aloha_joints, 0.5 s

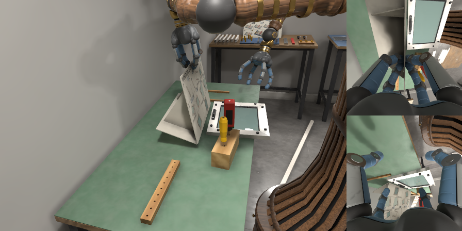R joints 93 100 -146 134 68 -14 -68, 349 -367 95, 26 46 -85, -31 87 38, 149, tips 0 -84 179, 85 0 179, 0 84 179, -84 0 179. L joints 24 85 -88 92 96 -97 113, 648 15 303, -20 0 -98, -70 -70 14, 5, tips 0 14 177, 10 0 178, 0 -10 177, -12 1 176. Torso joints 465. Base. Camera 442 1147 653, 23 -86 -46, -97 -23 -6
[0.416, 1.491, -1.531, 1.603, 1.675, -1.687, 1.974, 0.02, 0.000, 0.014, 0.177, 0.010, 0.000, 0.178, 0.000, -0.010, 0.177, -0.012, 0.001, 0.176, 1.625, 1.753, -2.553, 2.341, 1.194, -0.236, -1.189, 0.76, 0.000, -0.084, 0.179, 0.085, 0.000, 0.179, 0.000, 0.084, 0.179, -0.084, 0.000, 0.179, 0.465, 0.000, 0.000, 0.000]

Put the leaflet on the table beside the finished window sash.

[0.387, 1.463, -1.568, 1.514, 1.632, -1.652, 1.909, 0.00, 0.001, 0.004, 0.171, -0.007, 0.005, 0.167, 0.003, 0.012, 0.161, -0.004, -0.007, 0.172, 1.624, 1.749, -2.555, 2.337, 1.192, -0.236, -1.190, 0.76, 0.000, -0.084, 0.179, 0.085, 0.000, 0.179, 0.000, 0.085, 0.179, -0.084, 0.000, 0.179, 0.467, 0.000, 0.000, 0.000]
